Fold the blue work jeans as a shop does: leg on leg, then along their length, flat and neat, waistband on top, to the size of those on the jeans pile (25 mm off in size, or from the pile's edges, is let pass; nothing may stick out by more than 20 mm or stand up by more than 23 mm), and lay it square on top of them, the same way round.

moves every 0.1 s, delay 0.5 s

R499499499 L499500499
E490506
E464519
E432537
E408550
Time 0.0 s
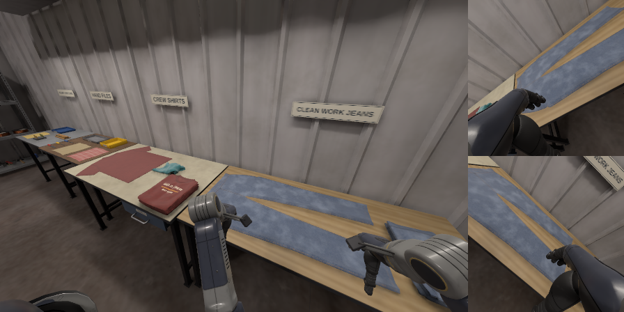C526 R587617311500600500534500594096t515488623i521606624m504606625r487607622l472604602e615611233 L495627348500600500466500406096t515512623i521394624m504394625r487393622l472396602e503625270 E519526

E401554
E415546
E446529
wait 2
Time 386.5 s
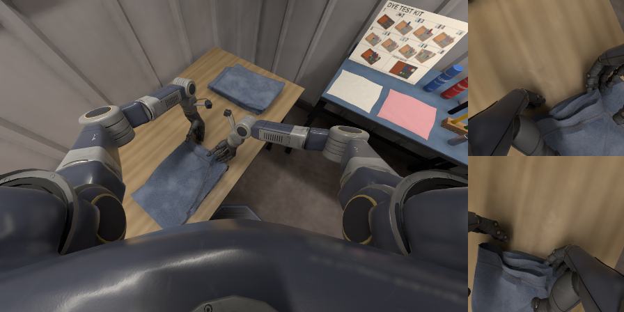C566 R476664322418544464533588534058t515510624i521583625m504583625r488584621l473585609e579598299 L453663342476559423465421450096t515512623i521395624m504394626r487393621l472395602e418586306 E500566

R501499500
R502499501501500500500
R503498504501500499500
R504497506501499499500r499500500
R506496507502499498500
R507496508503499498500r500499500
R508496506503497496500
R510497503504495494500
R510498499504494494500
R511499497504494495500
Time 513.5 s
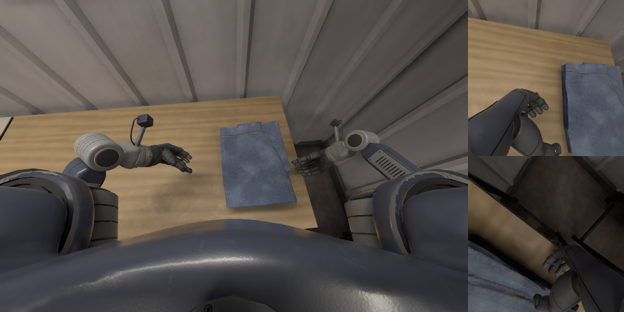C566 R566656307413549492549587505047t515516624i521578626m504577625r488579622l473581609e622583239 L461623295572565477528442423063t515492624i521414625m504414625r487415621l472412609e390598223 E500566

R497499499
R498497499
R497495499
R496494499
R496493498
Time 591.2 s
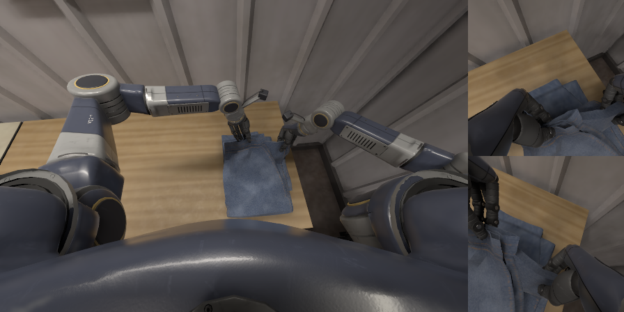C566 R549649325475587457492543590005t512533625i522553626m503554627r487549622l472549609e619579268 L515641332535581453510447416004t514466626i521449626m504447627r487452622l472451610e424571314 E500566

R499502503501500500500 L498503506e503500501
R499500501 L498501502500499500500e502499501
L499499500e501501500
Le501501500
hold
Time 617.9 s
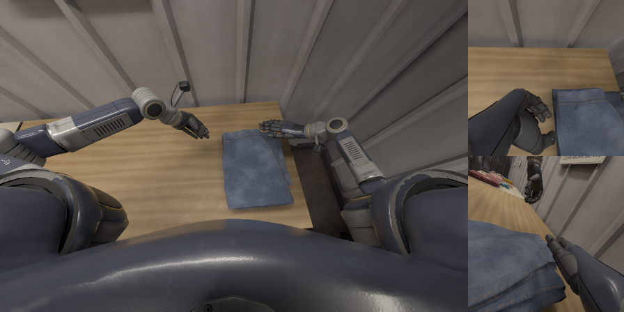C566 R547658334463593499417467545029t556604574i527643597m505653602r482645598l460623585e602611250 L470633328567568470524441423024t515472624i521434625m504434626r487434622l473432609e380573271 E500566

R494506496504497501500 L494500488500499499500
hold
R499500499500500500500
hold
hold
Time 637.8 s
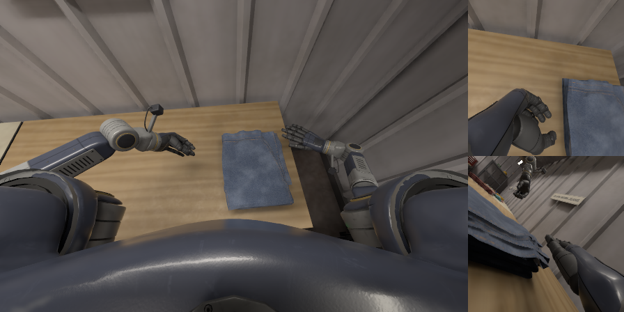C566 R573670339448576538428436528029t556603575i526641600m504653602r482645598l460623585e597615252 L460634313573565477528442423024t515472624i521434625m504434626r487434622l473432609e375572248 E500566

R502509501501501499500
hold
R500500499
hold
hold
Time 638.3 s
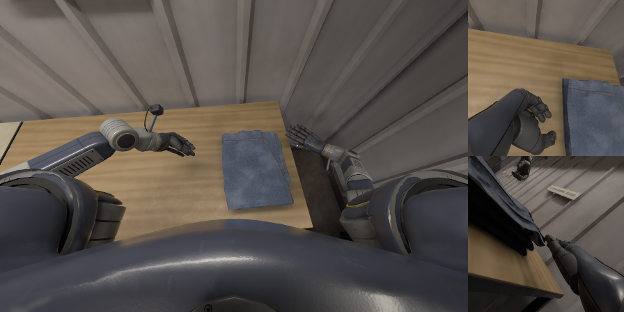C566 R580679345454573551429435528029t556603575i526641600m504653602r482645598l460623585e594615261 L460634313572565477528442423024t515472624i521434625m504434626r487434622l473432609e375572248 E500566

hold
L503500505500501500500t500504500i500496500m500496500r500495500l500496500
L507500511500501501500
L512500517499502502500
L515500523499503502500
L518501527499504502500l500499500
L521501528498505502500e515500547
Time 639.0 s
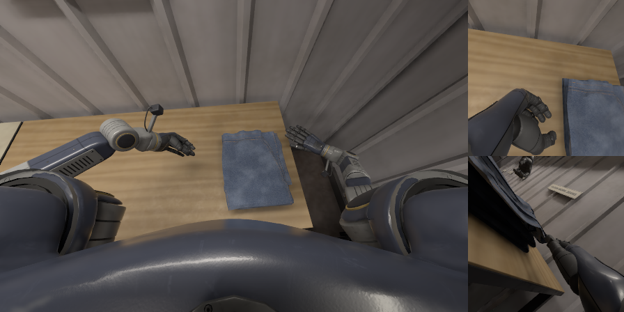C566 R580680345455573552429436528029t556603575i526641600m504653602r482645598l460623585e594615262 L460634314572565477527442423025t515473624i521433625m504433626r487433622l473431609e375573250 E500566

L522502528498505503500e518498547
L523502528499505503500e521499544
L524503527499505503500e523499541
L524503527499505503500
L524504526499505504500
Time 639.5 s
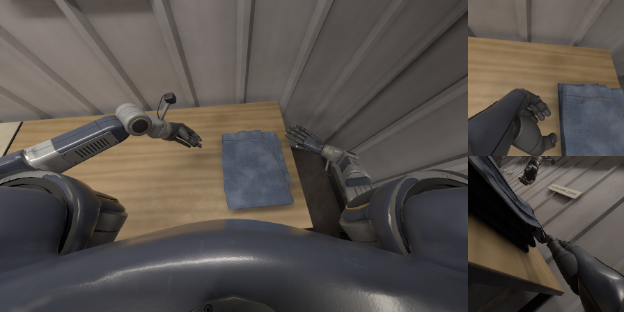C566 R580681345455573552429436528029t556603575i526641600m504653602r482645598l460623585e594615262 L467635325569567471525441423031t515476624i521430625m504430626r487429622l473428609e380574271 E500566

L525505525499506504500
L526506524499506504500
L526507524499506504500
L526509523500506504500e538498527
L526510522499506504500e541499524
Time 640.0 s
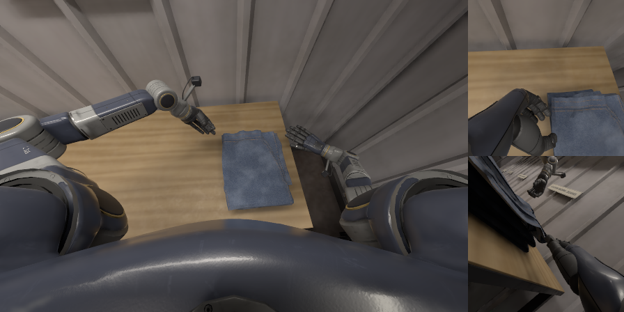C566 R580680345455573552429436528029t556603575i526641600m504653602r482645598l460623585e594615262 L480636341561569462520440423031t515476624i521430625m504430626r487429622l473428609e394574293 E500566

L526512521499507504500e544502521
L527515518499507504500e546505517
L526519512500505504500e543507512
L524523507500504503500e540508507
L518525504501504502500
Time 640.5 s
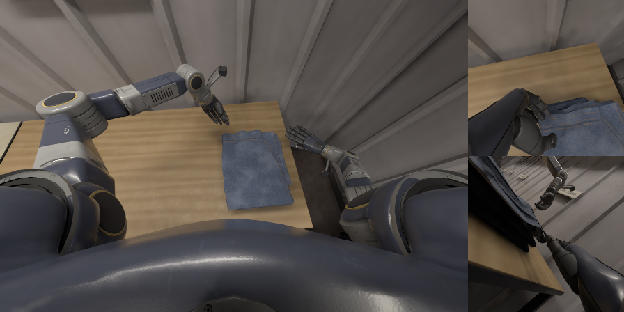C566 R580681345455573552429436528029t556603575i526641600m504653602r482645598l460623585e594615262 L495641354550573453515439422031t515476624i521430625m504430626r487429622l473428609e415574309 E500566

L513524502501503502500
L507520500
L502515500
L500508499
hold
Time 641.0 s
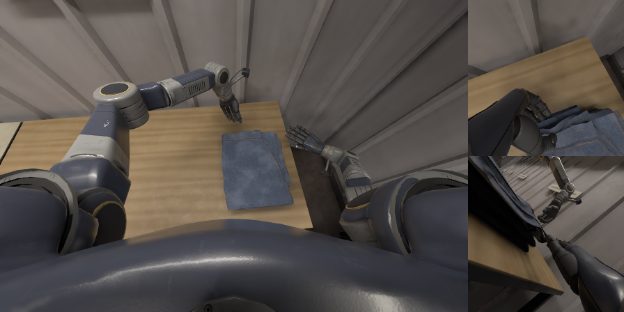C566 R580681345455573552429436528029t556603575i526641600m504653602r482645598l460623585e594615261 L509652362539574446511438422031t515476624i521430625m504430626r487429622l473427609e437578315 E500566

hold
hold
L498499499500501500500
hold
L499499498500500500500t500509500i500491500m500492500r500492500l500491500
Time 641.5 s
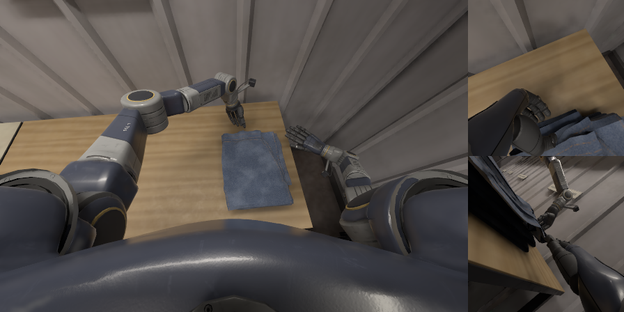C566 R580681345455573552429436528029t556603575i526641600m504653602r482645598l460623585e594615262 L512661362537575446510439422031t515476624i521430625m504430626r487429622l473427609e443582314 E500566

Lt500511500i500490500m500490500r500490500l500490500
L498500497i500492500
L497501496
L496501495499500500500l500499500
L496501495
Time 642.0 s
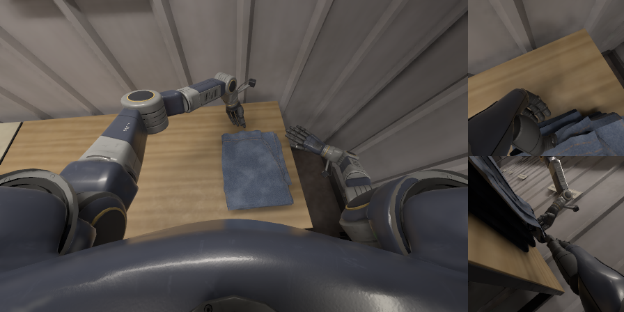C566 R580681345455573552429436528029t556603575i526641600m504653602r482645598l460623585e594615262 L512661362536575445510439422035t515478624i521428625m504428626r487427622l473425609e443581314 E500566

L497501495499500500500
L497502495
L497502494
L498501494
L499501494
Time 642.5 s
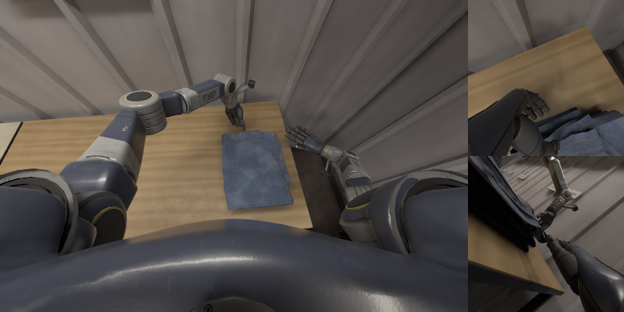C566 R580681345455573552429436528029t556603575i526641600m504653602r482645598l460623585e594615262 L511661361537575445510438422052t515487624i521420625m504420626r487419622l473417609e441582314 E500566

L499501494
L499501494
L499501495
L499501495
hold
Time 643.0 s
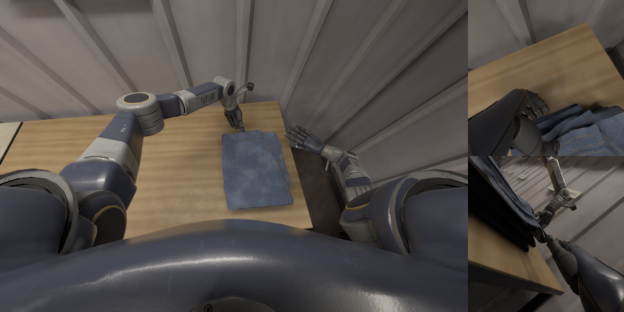C566 R580681345455573552429436528029t556603575i526641600m504653602r482645598l460623585e594615262 L510663358536575444510437423052t515487624i521420625m504420626r487419622l473417609e439583313 E500566

L499500497
hold
hold
hold
hold
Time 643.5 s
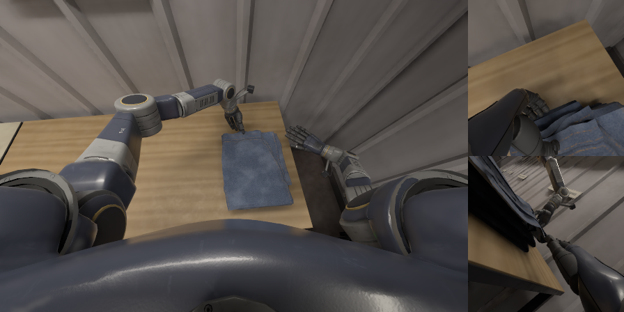C566 R580681345455573552429436528029t556603575i526641600m504653602r482645598l460623585e594615262 L510663356536575444510437423052t515487624i521420625m504420626r487419622l473417609e438583313 E500566

hold
L498499499
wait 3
L499499497
L500499495
L500499494e499497501
L499499494
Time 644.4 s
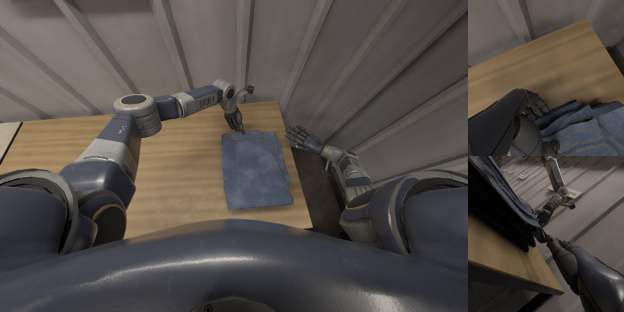C566 R580681345455573552429436528029t556603575i526641600m504653602r482645598l460623585e594615262 L510664356536575444510437423052t515487624i521420625m504420626r487419622l473417609e438584313 E500566

L499499495
L500500495
L500500494
L500499494
L500499494500500499500
L500499494
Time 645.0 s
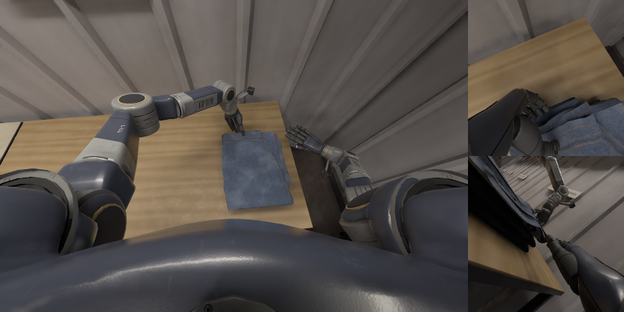C566 R580681345455573552429436528029t556603575i526641600m504653602r482645598l460623585e594615262 L510663354536575444510437423052t515487624i521420625m504420626r487419622l473417609e436583313 E500566

L499500494
L499500494
L500499496
hold
L499499498
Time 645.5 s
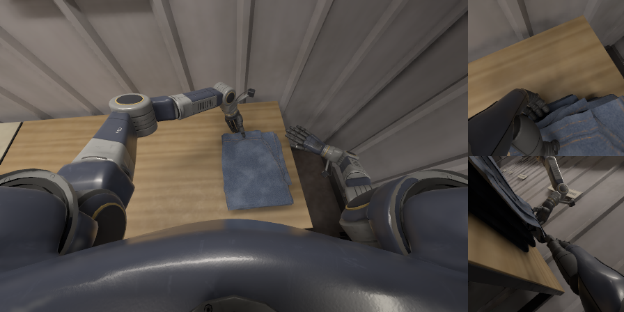C566 R580681345455573552429436528029t556603575i526641600m504653602r482645598l460623585e594615262 L511664351537574444509437423052t515487624i521420625m504420626r487419622l473417609e434583313 E500566

hold
hold
hold
L500499497499500500500
L500498495
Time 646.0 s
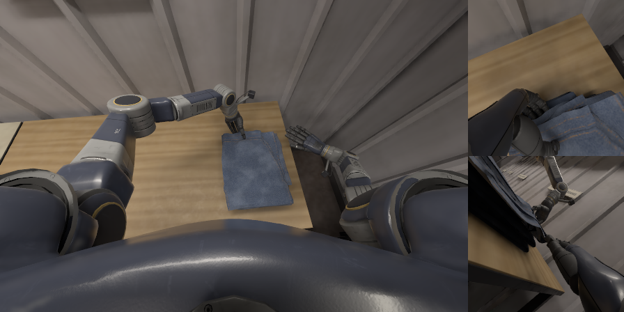C566 R580681345455573552429436528029t556603575i526641600m504653602r482645598l460623585e594615262 L511664350537574444509437423052t515487624i521420625m504420626r487419622l473417609e434583312 E500566

L500496495
L499495497
L499494498
L500494498
L500494498
L500494498501500500500
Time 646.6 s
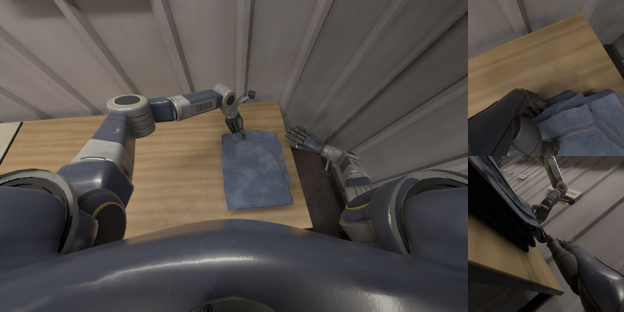C566 R580681345455573552429436528029t556603575i526641600m504653602r482645598l460623585e594615262 L511663348537574444509437423052t515487624i521420625m504420626r487419622l473417609e433583312 E500566

L500494498
L499495497502500500500
L499495497
L500495496502500500500e498494502
L500495496502500501500
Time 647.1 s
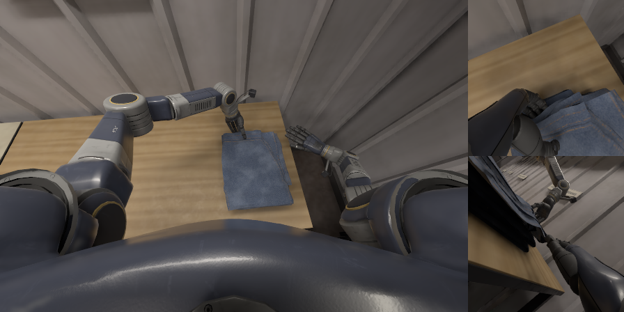C566 R580681345455573552429436528029t556603575i526641600m504653602r482645598l460623585e594615262 L512660348537574444509437423052t515487624i521420625m504420626r487419622l473417609e432582313 E500566

L500495496502500501500
L500495495
L500496495501500500500
L499497497
hold
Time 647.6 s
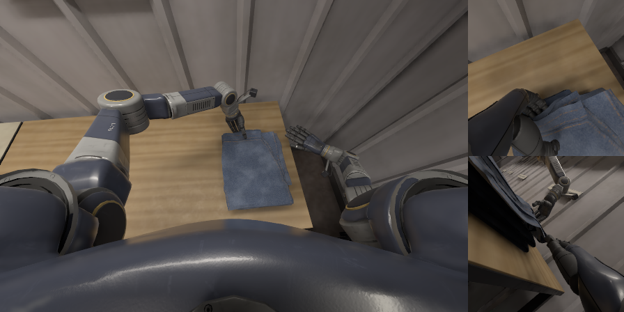C566 R580681345455573552429436528029t556603575i526641600m504653602r482645598l460623585e594615262 L512657347536576447510440421052t515487624i521420625m504420626r487419622l473417609e431579313 E500566

hold
hold
hold
L500498497501500499500
L500498495
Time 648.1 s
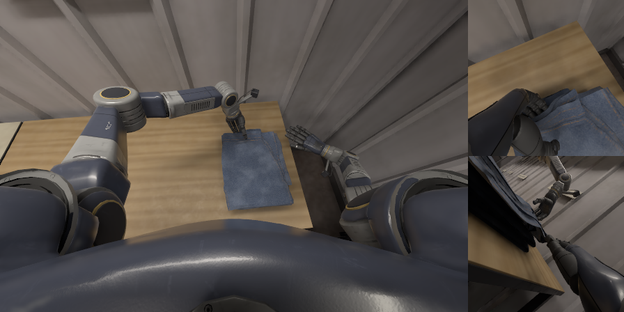C566 R580681345455573552429436528029t556603575i526641600m504653602r482645598l460623585e594615262 L512656346536577448510441420052t515487624i521420625m504420626r487419622l473417609e430578313 E500566

L499498493
L500498493501501500500
L500499494
L500499493
L500499493
L500499494
hold
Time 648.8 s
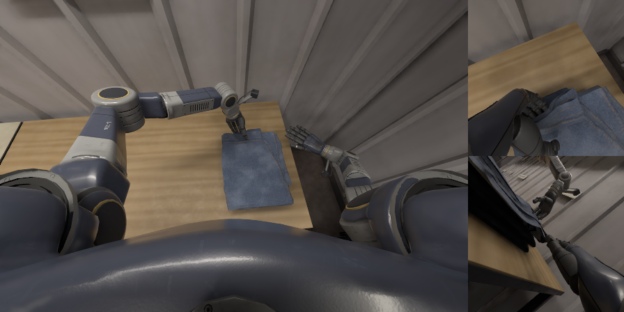C566 R580681345455573552429436528029t556603575i526641600m504653602r482645598l460623585e594615262 L513655344536578449510442419052t515487624i521420625m504420626r487419622l473417609e428578313 E500566

L499500497
Lr501500499
hold
hold
L499500499501500500500t500497500i500503500m500503500r500502500l500502500
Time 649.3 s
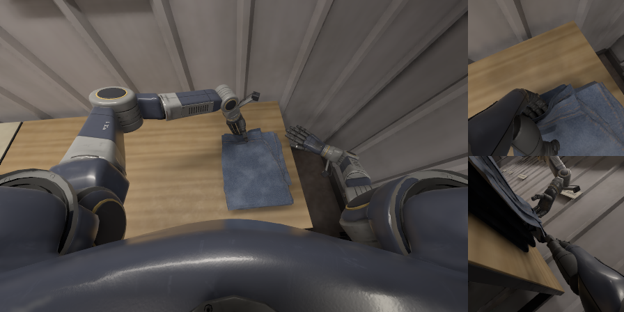C566 R580681345455573552429436528029t556603575i526641600m504653602r482645598l460623585e594615262 L513655341536578449509442419053t515487624i521420625m504420626r487419622l473417609e428578313 E500566

L499501500502500500500t500495500i500505500m500506500r500505500l500505500
L499502500502499500500i500505500
L499502499502499500500t500496500i500505500m500506500r500505500l500504500
L499502499502500500500t500496500i500505500m500506500r499504500l500505500
L499502499503500500500t500496500i500505500m500506500r499505500
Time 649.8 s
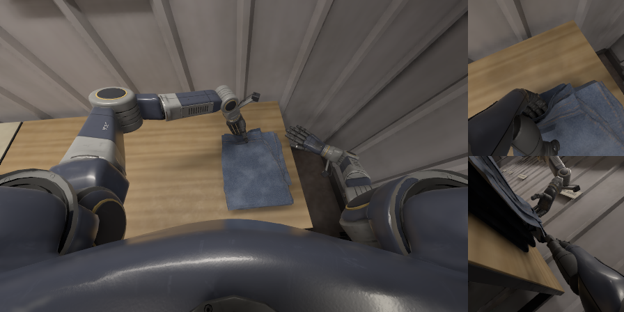C566 R580681345455573552429436528029t556603575i526641600m504653602r482645598l460623585e594615262 L513655341536578449509443418051t515487624i521420625m504421626r488419621l473417609e427578313 E500566

L499502500t500496500i500505500m500506500r500504500l500505500
L499502500502500500500t500496500i500505500m500506499r500505500l500505500
L499501500503500501500t500496500i500505500m500506499r500505500l500505500
L499501499t500496500i500505500m500506500r500505500l500505500
L499501500501500500500t500496500i500505500m500505500r500505500l500505500
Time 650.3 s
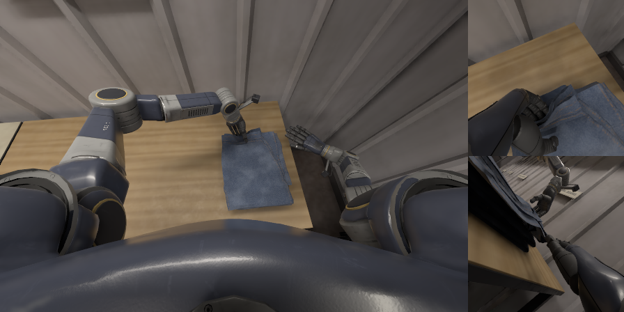C566 R580681345455573552429436528029t556603575i526641600m504653602r482645598l460623585e594615262 L513657342536581453510447416036t515480624i521428625m504430626r487426621l473425609e427578313 E500566

L499502501t500496500i500505500m500505500r500505500l500505500e502498501
L498501501t500496500i500505500m500506500r500505500l500505500
L498500501t500496500i500505500m500505500r500505500l500505500
L499500501t500495500i500506500m500506500r500505500l500505500
L499501501t500495500i500506500m500506500r500505500l500505500
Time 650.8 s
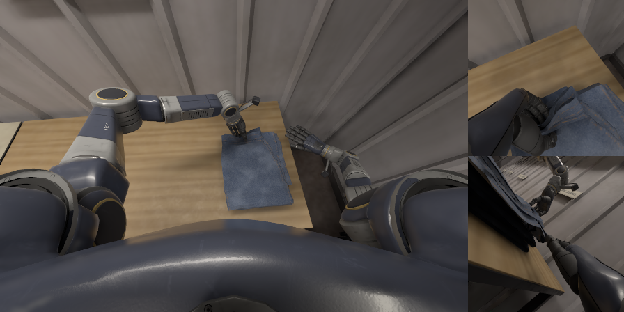C566 R580681345455573552429436528029t556603575i526641600m504653602r482645598l460623585e594615262 L513658343535583456511450414022t515474624i521436625m504439626r487434621l473433609e427578313 E500566

L499501501t500495500i500506500m500506500r500505500l500505500
L499501501t500494500i500507499m500507499r500505500l500505500
L499501501t500493500i500508499r500505500l500505500
L499501501t500496499i500505499m501504498r500507500l500506500
Lt501488497i499507498m501506498r500507500l500506500
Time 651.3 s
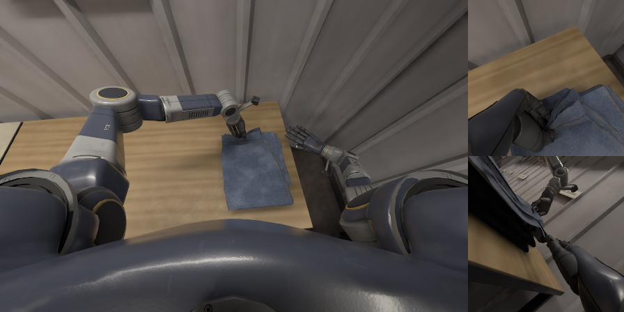C566 R580681345455573552429436528029t556603575i526641600m504653602r482645598l460623585e594615262 L512659344535583456511450414007t515468625i521445626m504447626r487442622l473442609e428578313 E500566

Lt501481494i499510496m501507496
Lt502478492i499512495m501508496
Lt502478493
hold
hold
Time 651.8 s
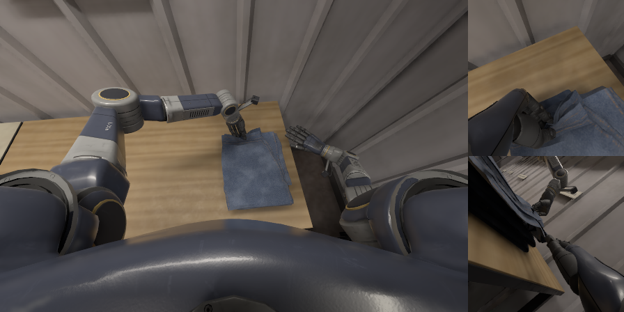C566 R580681345455573552429436528029t556603575i526641600m504653602r482645598l460623585e594615262 L512660345535583456511450414004t515468626i521448626m504450627r487450622l473450609e428578313 E500566

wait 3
L500498500499499500500
L500497501498499499500
L499495503496500499500
L499494504494500499500
L501492504493500499500
L501491503493500499500
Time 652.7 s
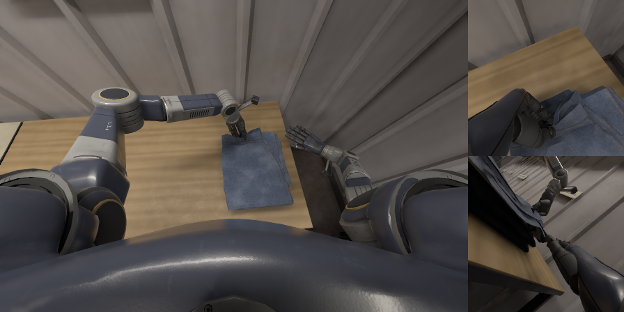C566 R580681345455573552429436528029t556603575i526641600m504653602r482645598l460623585e594615262 L512659345536582455511449415003t515466625i523448626m504450627r487452622l473452609e429578313 E500566

L501490503493500499500
L501489502492500499500
L501489502492500499500
L501489502493500499500
L501489501493500499500i497511496
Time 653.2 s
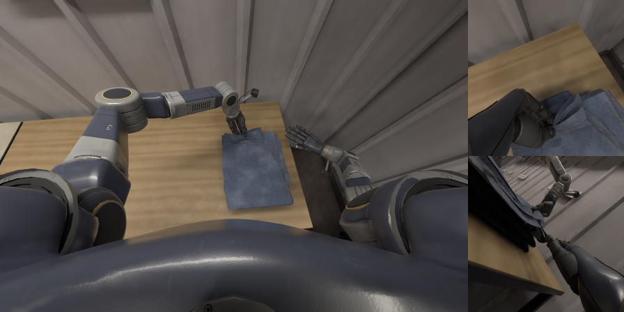C566 R580681345455573552429436528029t556603575i526641600m504653602r482645598l460623585e594615262 L513656347537576447510440421003t515467625i523449626m504450627r487453622l473452609e431579313 E500566

L501490501494500499500
L501492500496500499500
L500495499497500499500
L499497499
Li499511496
